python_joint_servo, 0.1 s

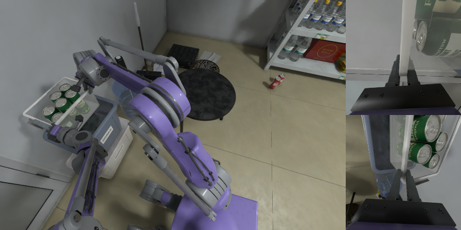R joints 26 17 94 21 51 60, 585 -407 702, 49 -3 -87, 87 -5 49, 13. L joints -36 39 120 66 -35 27, 670 -181 708, 100 -5 -1, -2 -14 -99, 12. Torso joints 12. Camera 32 -66 1270, 17 -50 -85, -95 -31 0
right.servo_j([0.449, 0.292, 1.633, 0.359, 0.891, 1.053])
right.gripper.move(0.013)
left.servo_j([-0.625, 0.677, 2.103, 1.152, -0.611, 0.477])
left.gripper.move(0.012)
torso.move(0.012)

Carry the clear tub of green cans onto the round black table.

right.servo_j([0.458, 0.248, 1.600, 0.377, 0.880, 1.033])
right.gripper.move(0.000)
left.servo_j([-0.633, 0.653, 2.102, 1.082, -0.635, 0.533])
left.gripper.move(0.000)
